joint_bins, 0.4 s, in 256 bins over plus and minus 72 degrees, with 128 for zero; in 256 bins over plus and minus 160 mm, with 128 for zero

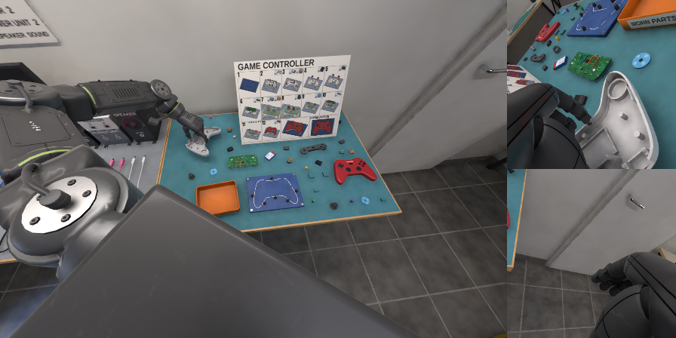R joints -61 68 89 125 87 -81 13, 350 -455 291, 0 0 -100, 100 0 0, 81, tips 13 -10 103, 18 89 104, 3 89 105, -11 90 102, -24 88 86. L joints 86 84 -113 84 135 -61 -97, 403 447 51, 0 0 -100, -24 97 0, 41, tips 13 -3 105, 13 -75 105, 5 -37 53, -8 -35 48, -18 -35 43. Torso joints 765. Base. Head 29 59. Camera 111 34 570, 46 25 -85, 48 -88 0

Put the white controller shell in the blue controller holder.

128 128 128 128 128 128 128 255 128 128 128 128 128 128 128 128 128 128 128 128 128 128 128 137 118 123 152 118 126 132 81 128 128 128 128 128 128 128 128 128 127 127 127 128 128 128 128 128 128 128 128 128
